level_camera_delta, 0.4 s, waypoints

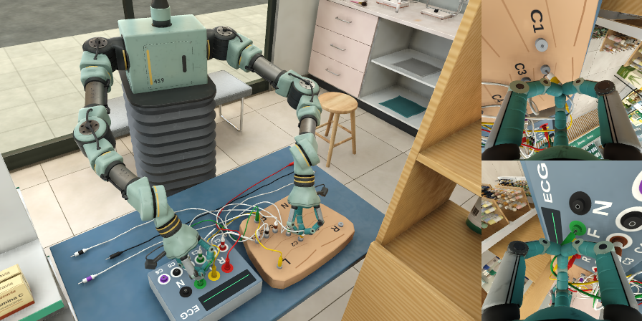R -67 820 582, 51 83 -23, -2 29 96, 1, tips 0 -9 132, 6 3 130, -8 6 133. L 218 837 740, 4 88 -48, 91 -23 -35, 1, tips 0 8 133, 6 -4 130, -7 -7 133. Base. Camera 929, 2 61 79, 100 -4 0

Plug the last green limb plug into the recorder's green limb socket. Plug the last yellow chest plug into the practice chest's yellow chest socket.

R490504500500499500499t500507494i493496494m510493492 L501501514502501500499t500492494i493504496m511509490 B500500500
